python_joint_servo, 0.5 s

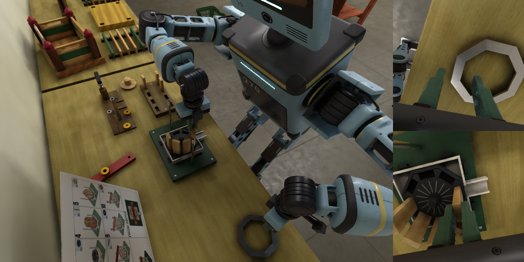R joints 129 23 -96 116 97 -84 9, 401 -43 935, 1 1 -100, -99 11 -1, 11. L joints 141 80 -121 130 -93 81 -35, 370 367 876, 0 0 -100, 99 11 0, 40. Torso joints 385. Base. Camera 687 383 1566, -36 -50 -79, -83 55 3
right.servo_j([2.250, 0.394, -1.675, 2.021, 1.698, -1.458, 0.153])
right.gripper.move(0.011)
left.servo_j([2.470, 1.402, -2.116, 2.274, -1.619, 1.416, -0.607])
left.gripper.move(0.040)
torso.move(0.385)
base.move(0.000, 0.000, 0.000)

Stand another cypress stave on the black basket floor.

right.servo_j([2.249, 0.393, -1.677, 2.021, 1.695, -1.458, 0.154])
right.gripper.move(0.021)
